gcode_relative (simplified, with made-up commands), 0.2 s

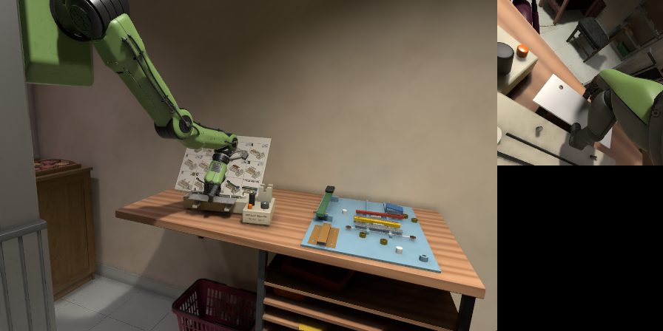R 480 -202 886, 6 19 -98, -95 -29 -11, 33, tips 15 14 111, 15 79 112, 6 45 63, -10 43 56. Base. Camera -409 -827 1235, 86 47 -20, 49 -87 4

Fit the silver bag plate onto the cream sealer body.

G91 G1 X0.3 Y-0.2 Z-1.0 A0.0 B0.0 C0.0 S18.0
